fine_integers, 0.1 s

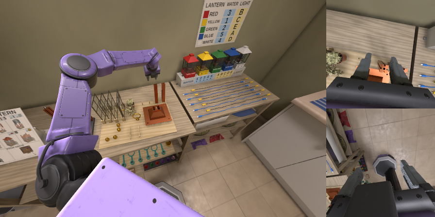R 458 -484 399, 0 0 -100, -71 -71 0, 94. L 675 394 247, 34 30 -89, 67 -74 0, 45. Base. Head 26 50. Camera 118 31 694, 58 28 -77, 44 -90 0
45814,-48363,39902,-29015,12017,-66,9400,67507,39384,24687,-27116,-10412,-6563,4470,0,0,0,4552,8727

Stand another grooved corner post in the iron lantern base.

45958,-48113,39962,-29045,12030,-58,9400,67517,39664,24554,-27140,-10422,-6556,4470,-579,11,-390,4550,8725
